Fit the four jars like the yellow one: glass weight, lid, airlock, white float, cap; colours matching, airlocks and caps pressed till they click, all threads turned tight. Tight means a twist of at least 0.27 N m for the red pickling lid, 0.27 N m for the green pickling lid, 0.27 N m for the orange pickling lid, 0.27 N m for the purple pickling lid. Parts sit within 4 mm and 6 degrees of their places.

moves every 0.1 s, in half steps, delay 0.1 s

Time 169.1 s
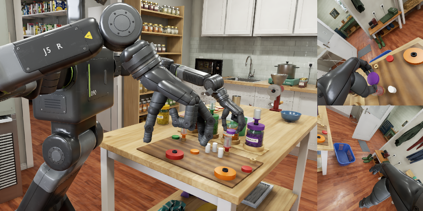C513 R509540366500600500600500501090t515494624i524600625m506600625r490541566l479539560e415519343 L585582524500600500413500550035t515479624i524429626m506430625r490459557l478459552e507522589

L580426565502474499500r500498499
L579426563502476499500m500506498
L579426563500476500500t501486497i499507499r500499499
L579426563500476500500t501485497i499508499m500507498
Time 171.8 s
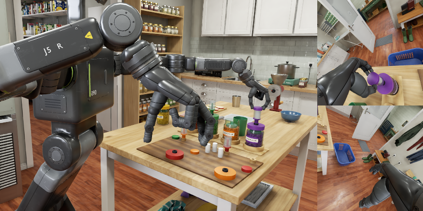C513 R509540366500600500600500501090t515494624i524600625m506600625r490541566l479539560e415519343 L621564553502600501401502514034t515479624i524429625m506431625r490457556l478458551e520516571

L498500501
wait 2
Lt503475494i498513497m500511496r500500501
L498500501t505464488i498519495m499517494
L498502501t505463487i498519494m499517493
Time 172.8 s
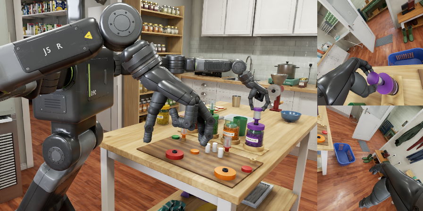C513 R509540366500600500600500501090t515494624i524600625m506600625r490541566l479539560e415519343 L621565553502600501401502513032t515478624i524430625m505432624r490457556l478458551e520517571

L498522501
L501500502500500500500
hold
hold
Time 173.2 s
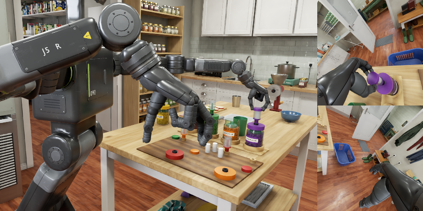C513 R509540366500600500600500501090t515494624i524600625m506600625r490541566l479539560e415519343 L621565553502600501401502513032t514478624i525430625m505433624r490457556l478458551e520517571

L498500501
hold
hold
Lt504473492i497514496m501511496
L498500501501500502500t501492499i499504499m500503499
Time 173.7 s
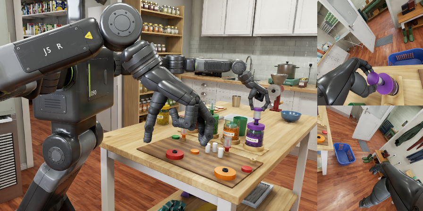C513 R509540366500600500600500501090t515494624i524600625m506600625r490541566l479539560e415519343 L622565553502600500401502513032t514478624i525430625m505433624r490457556l478458551e520517571

Lt500501500i500499500m500499500
Lt500501500i501499500m499499500
Lt500501500i500498500m500499500
Lt500501500i500498500m500498500
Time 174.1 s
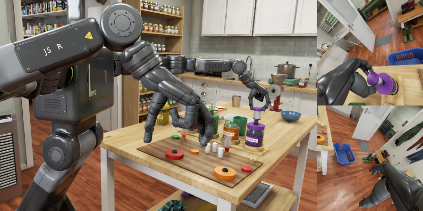C513 R509540366500600500600500501090t515494624i524600625m506600625r490541566l479539560e415519343 L622565553501600501401501513036t514481624i525428625m505431625r490457556l478458551e520517570

Lt500505500i500494500m500494500r500501502l500501501
Li500496500m501493500r500502504l501502503
Lt501502500i499498500r500502506l501503504
L498496501m501498501r500500504l501501505
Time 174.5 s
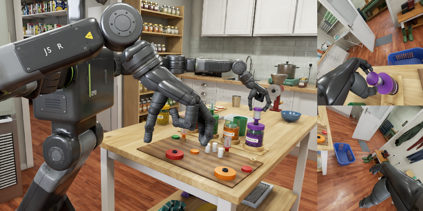C513 R509540366500600500600500501090t515494624i524600625m506600625r490541566l479539560e415519343 L622566553501600501401501513046t514485625i524423625m506424625r490459560l479460554e520517570

Lt501499500r500500503
Lt500499500r500500502l500500502
L498494501r500500502l500500502
L498484501
L498476499r500500502l500500502
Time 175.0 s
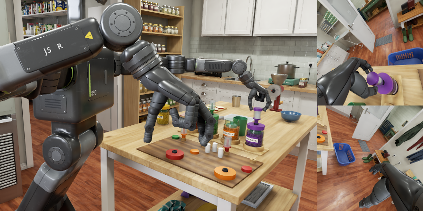C513 R509540366500600500600500501090t515494624i524600625m506600625r490541566l479539560e415519343 L622565553501600501401501513045t515484625i524423625m506423626r490459564l479461558e520517570

L499476496499500502500r500501501
L501482496499500504500
Lr500501501
hold
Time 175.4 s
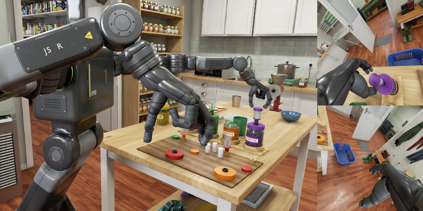C513 R509540366500600500600500501090t515494624i524600625m506600625r490541566l479539560e415519343 L622561552499600500401499513045t515484625i524423625m506423626r490459565l478461559e521515568

L498498501
hold
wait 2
L496496501
hold
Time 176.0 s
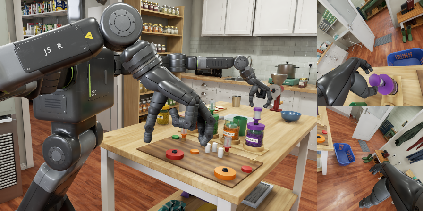C513 R509540366500600500600500501090t515494624i524600625m506600625r490541566l479539560e415519343 L622561552499600500401499513045t515484625i524423625m506423626r490460566l478461560e521515568

hold
L498496501
hold
Lt500499500m500501500
Lt500493500i500506500m500507500
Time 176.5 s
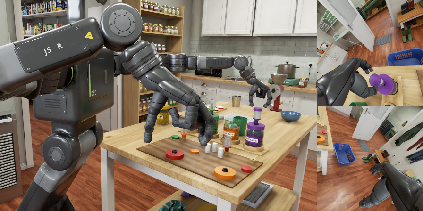C513 R509540366500600500600500501090t515494624i524600625m506600625r490541566l479539560e415519343 L622561552499600500401499513045t515484625i524423625m506423626r490460566l478461560e521515568

L498500501t500488500i500511500m500512500
Lt500488500i500512500m500513500
Lt500489500i500510500m500506500
Lt500496500i500505500m500505500
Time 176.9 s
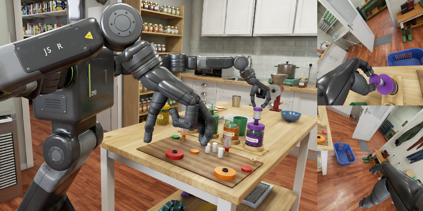C513 R509540366500600500600500501090t515494624i524600625m506600625r490541566l479539560e415519343 L622561552499600500401499513022t515472625i524435625m506436626r490460566l478461560e521515568

Lt500496500i500503500
Lt500496499i500502500m500504499
Lt501487496i499507498m500507497r500500497l501500498
Lt500499500i500501500m501500500r499500500l501500500
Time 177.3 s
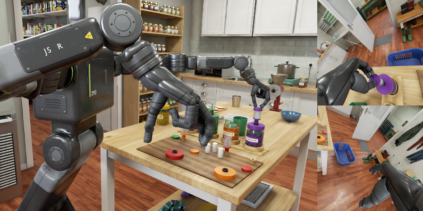C513 R509540366500600500600500501090t515494624i524600625m506600625r490541566l479539560e415519343 L622561552499600500401499513009t515464624i523440625m506441625r490460566l479461559e521515568

Lt500503501m500498501r500500501
Ll500500501
L496500501
Li500499500
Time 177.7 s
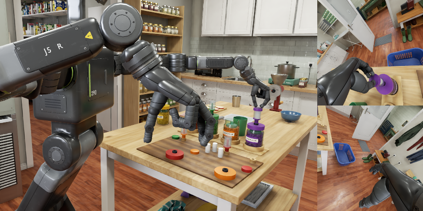C513 R509540366500600500600500501090t515494624i524600625m506600625r490541566l479539560e415519343 L622561552499600500401499513012t515467624i524440625m506439625r490460566l479461559e521515568

L498500501
L498502501
L498506501
L498510501
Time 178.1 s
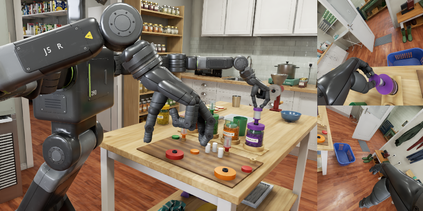C513 R509540366500600500600500501090t515494624i524600625m506600625r490541566l479539560e415519343 L622562552499600500401499513013t515467624i524439625m506439625r490460566l479461560e521515568

L498514501
L498518501
L499524502m501500500
L499528502
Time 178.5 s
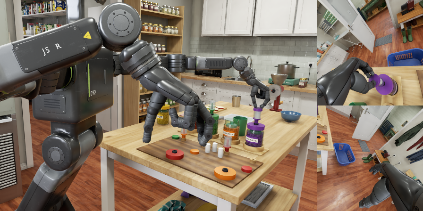C513 R508540366500600500600500501090t515494624i524600625m506600625r490541566l479539560e415519343 L622562552500600500401500513013t515468624i523440625m506440625r490460566l479461560e521516568

L499532502
L499536502
L499540502m500499501
L505504503500500500500
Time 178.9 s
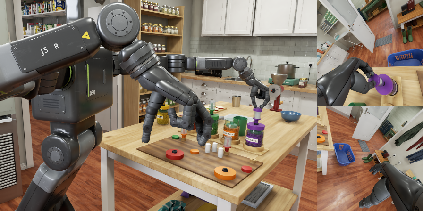C513 R508540366500600500600500501090t515494624i524600625m506600625r490541566l479539560e415519343 L621562552501600500401501513012t515467624i523439625m507440625r490460566l479461560e521516568

L503504503501500502500
Lt500501500
hold
hold
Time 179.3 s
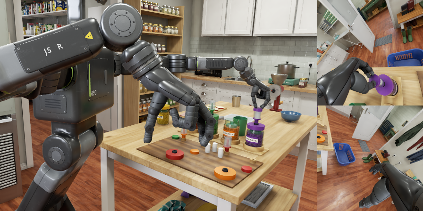C513 R509540366500600500600500501090t515494624i524600625m506600625r490541566l479539560e415519343 L622562552500600500401500513013t515468624i524439625m507439625r490460566l479461560e521516568

hold
L496502501501502502500
L496498501t500499500m499499500
L498498501501500502500m499500500
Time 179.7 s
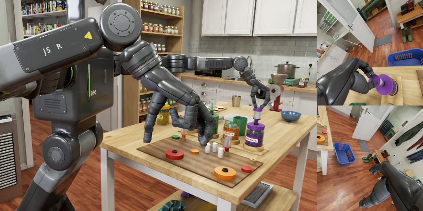C513 R509540366500600500600500501090t515494624i524600625m506600625r490541566l479539560e415519343 L622562552500600500401500514013t515467624i524439625m506439626r490460566l479461560e521516568

hold
L497498503
hold
Lt500504500i500497500m500497499
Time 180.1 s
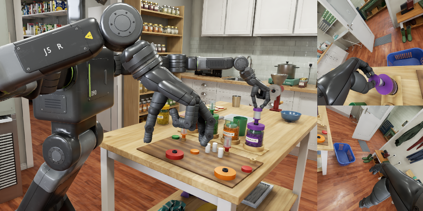C513 R509540366500600500600500501090t515494624i524600625m506600625r490541566l479539560e415519343 L622562552499600500401499514013t515467624i524439625m506439625r490460566l479461560e521516568

Lt500509500i500491500m501490499
L498492501t500514500i500484500m501485500
L495466495t500517501i500480500m500483501
L488446485t500518500i500482500m500483501
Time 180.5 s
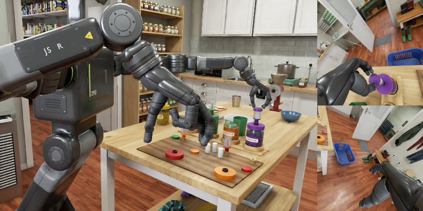C513 R509540366500600500600500501090t515494624i524600625m506600625r490541566l479539560e415519343 L622560552499600500401499513040t515480624i524424625m506424625r490460566l479461560e521515568

L466462458499502498500t500519500i500484500m500483500
L443498428500504500500t500519500i500484500m500483500
L431534413500504500500t500518499i500485500m500484499e478504541
L433552413500504500500t500511499m500489500e481510530
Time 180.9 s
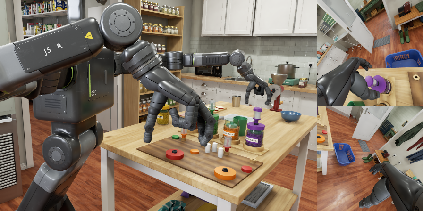C513 R509540366500600500600500501090t515494624i524600625m506600625r490541566l479539560e415519343 L614556541500600500401500515080t515501625i524405626m506406626r490460566l479461560e518513574

L435558412500504500500e487514520
L435560412498504501500i500499500e496516507
L435558412498504501500
L433560414500504500500
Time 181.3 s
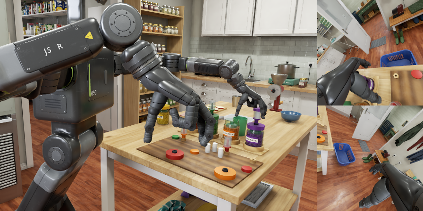C513 R509540366500600500600500501090t515494624i524600625m506600625r490541566l479539560e415519343 L601569523500600500402500518095t515508624i524398625m506397626r490460566l479461560e516515578

L433558413500504500500
L433558413498504501500
L433558413498504501500e517522471
L435558414500504500500e519522464
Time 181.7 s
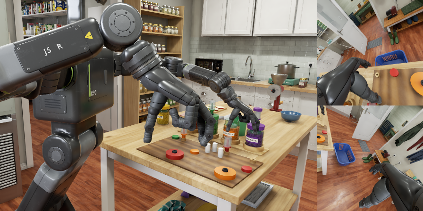C513 R509540366500600500600500501090t515494624i524600625m506600625r490541566l479539560e415519343 L587581505500600500402500520096t515508624i524398625m506397626r490460566l479461560e517520576

L435560412500504500500e521530455
L435558414500504500500e520536451
L440552423e518532452
L447546434500502500500e516530452
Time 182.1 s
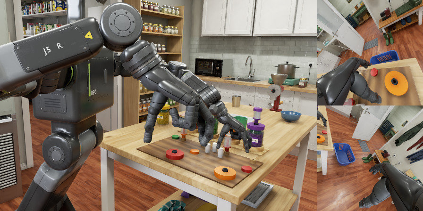C513 R509540366500600500600500501090t515494624i524600625m506600625r490541566l479539560e415519343 L574594487500600500403500523096t515508624i524398625m506397626r490460566l479461560e521526567

L465538456e510524466
L479534477500502500500
L492520494
hold
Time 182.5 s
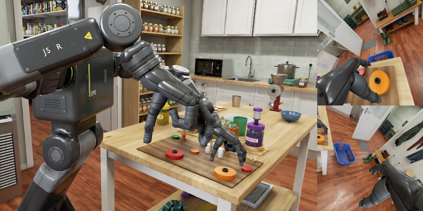C513 R509540365500600500600500501090t515494624i524600625m506600625r490541566l479539560e415519343 L567602478500600501403500524096t515508624i524398625m506397626r490460566l479461560e524532559

L499498502498500501500
hold
L499500502
L499514502
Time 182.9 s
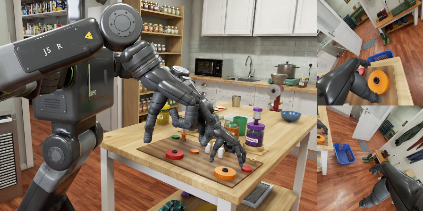C513 R509540366500600500600500501090t515494624i524600625m506600625r490541566l479539560e415519343 L567602478500600500403500524096t515508624i524398625m506397626r490460566l479461560e523532559

L499530502
L498540501
L501538502
L499532502
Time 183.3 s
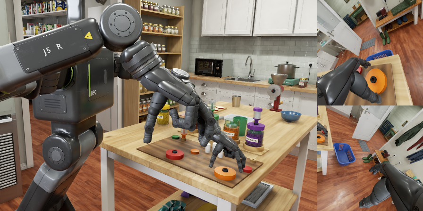C513 R509540366500600500600500501090t515494624i524600625m506600625r490541566l479539560e415519343 L567610478500600500403500524096t515508624i524398625m506397626r490460566l479461560e523536558

L499520502
hold
L499500502
hold
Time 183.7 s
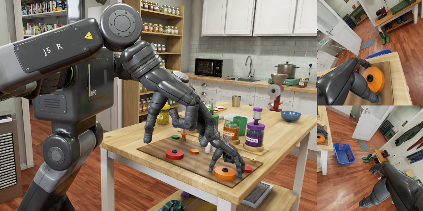C513 R509540366500600500600500501090t515494624i524600625m506600625r490541566l479539560e415519343 L567613478500600500403500524096t515508624i524398625m506397626r490460566l479461560e523538557

hold
hold
hold
L499498504
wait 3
Lt500493501i500504500m500504500
hold
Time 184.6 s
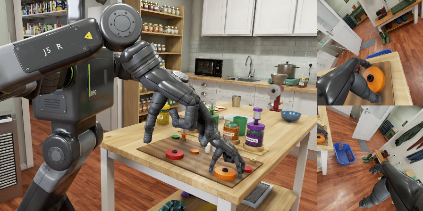C513 R509540366500600500600500501090t515494624i524600625m506600625r490541566l479539560e415519343 L567613479500600500403500524095t515508624i524398625m506397626r490460566l479461560e523538557

L501498502t500494500i500504500m500504500
Lt500497500i500504500m500504500
Lt500497500i500504500m500504500
Lt500496500i500504500m500505500
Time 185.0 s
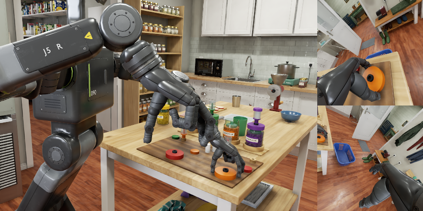C513 R509540366500600500600500501090t515494624i524600625m506600625r490541566l479539560e415519343 L568613478500600500403500524081t515500625i524405626m506404626r490460566l479461560e523538557

Lt500496500i500504500m500505500
Lt500496500i500504500m500505500
Lt500501500i500499500m500500499
Lt500488501i500504501m500504500r500500498l500500499
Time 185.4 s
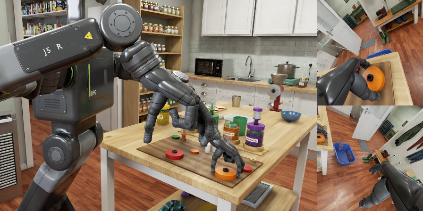C513 R509540366500600500600500501090t515494624i524600625m506600625r490541566l479539560e415519343 L568613478500600500403500524076t515499624i524408625m506408626r490460566l479461560e523538557

Lt501474499i499510501m500510499r500500497l500500497
Lt502465497i499517501m500516499
Lt502468496i499517500r500500497l501499497
Li499518500m500518498r500500497l501499498
Ll501499498
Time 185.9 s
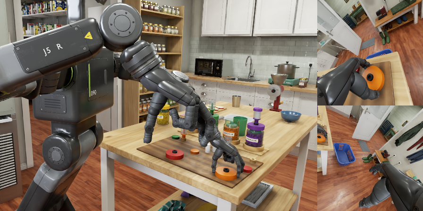C513 R509540366500600500600500501090t515494624i524600625m506600625r490541566l479539560e415519343 L568613478500600500403500524073t515495625i524407626m506407625r490460563l479461557e523538557

Lm500517498r500500497l500500498
hold
L499482504500496500500t502468497i498516500r499500497l500500498
L500452508500492500500e505474505
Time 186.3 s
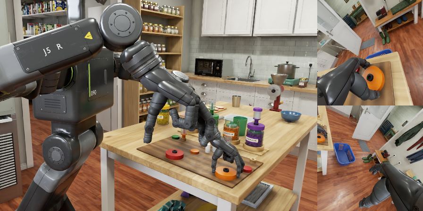C513 R509540366500600500600500501090t515494624i524600625m506600625r490541566l479539560e415519343 L568613479500600500403500524073t515496625i524408626m507408625r491460560l479460554e523538557

L505424526500478500500e505456517
L514410552500462500500r500499498l500499498
L524416582500446500500
L531440606500438500500
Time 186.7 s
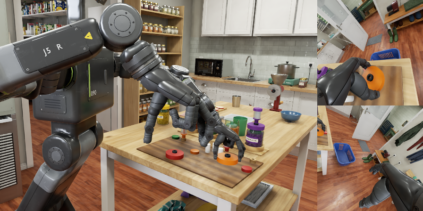C513 R509540365500600500600500501090t515494624i524600625m506600625r490541566l479539560e415519343 L571595488500600500400500499073t515496625i524408626m506408625r490459557l478459551e523530563

L534462619500434500500e486482539
L538468624500430500500r500498499l500499500e487482535
L537470622501430502500e489482528
L537472622501432502500e490486523
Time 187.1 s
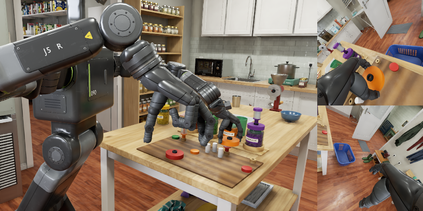C513 R509540366500600500600500501090t515494624i524600625m506600625r490541566l479539560e415519343 L578589512500600500412500452073t515496625i524408626m506408625r490458556l478458551e520526570

L537470622500432500500
L537470622502432499500
L537472621502432499500
L537472621500434500500e502488499
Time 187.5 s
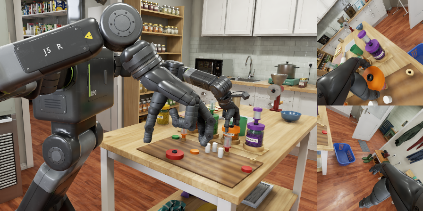C513 R509540366500600500600500501090t515494624i524600625m506600625r490541566l479539560e415519343 L586584534500600500440500420073t515496625i524408626m506408625r490457556l478458551e518525573

L537470622500432500500e506484492
L537470621502432499500
L535472613502436499500
L532478601502444499500
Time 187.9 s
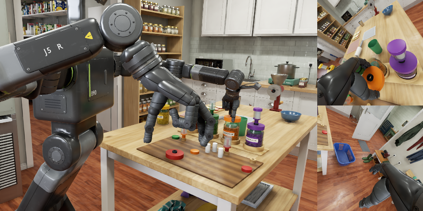C513 R509540366500600500600500501090t515494624i524600625m506600625r490541566l479539560e415519343 L594578559500600500485500401073t515496625i524408626m506408625r490457556l478458551e519522572

L523492577502456499500
L513512548502472499500
L504520522502488499500
L500512508
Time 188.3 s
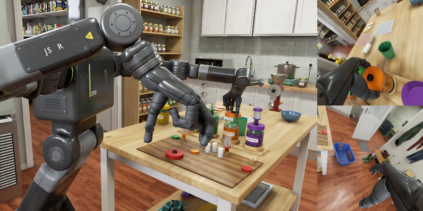C513 R509540366500600500600500501090t515494624i524600625m506600625r490541566l479539560e415519343 L598578573499600500512500401073t515496625i524408626m506408625r490457556l478458551e523523563

hold
hold
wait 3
L498500499
hold
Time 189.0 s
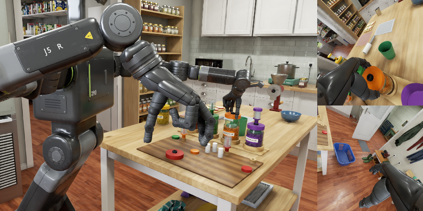C513 R509540366500600500600500501090t515494624i524600625m506600625r490541566l479539560e415519343 L598579573500600500512501401073t515496625i524408626m506408625r490457556l478458551e524524562

hold
hold
L498502501
L498508501
L498516501
